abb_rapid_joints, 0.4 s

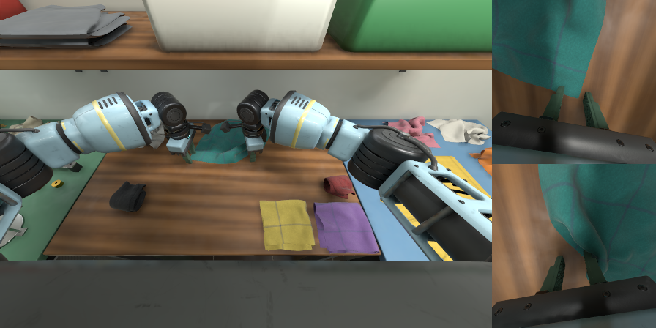R joints 102 8 -82 67 71 -87 -41, 583 -19 794, 4 0 -100, 98 17 4, 34. L joints 105 35 -88 84 78 -82 -49, 576 206 793, 3 0 -100, -99 15 -3, 34. Torso joints 379. Base. Head 0 54. Camera 196 0 1271, 58 0 -81, 0 -100 0
T_ROB_R: MoveAbsJ [102.4,7.6,-82.2,67.0,70.9,-87.2,-41.1], vmax, fine, tool0;
T_ROB_R: g_MoveTo 33.5;
T_ROB_L: MoveAbsJ [105.3,35.1,-87.8,84.3,78.1,-82.1,-48.8], vmax, fine, tool0;
T_ROB_L: g_MoveTo 33.9;
Set_torso [379.3];
Set_base [0.0,0.0,0.0];
Set_head [0.1,54.4];

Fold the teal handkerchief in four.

T_ROB_R: MoveAbsJ [102.5,7.5,-82.1,66.8,70.9,-87.2,-41.2], vmax, fine, tool0;
T_ROB_L: MoveAbsJ [105.1,34.6,-87.8,83.1,78.1,-81.9,-49.6], vmax, fine, tool0;
T_ROB_L: g_MoveTo 20.3;
Set_head [0.0,54.3];
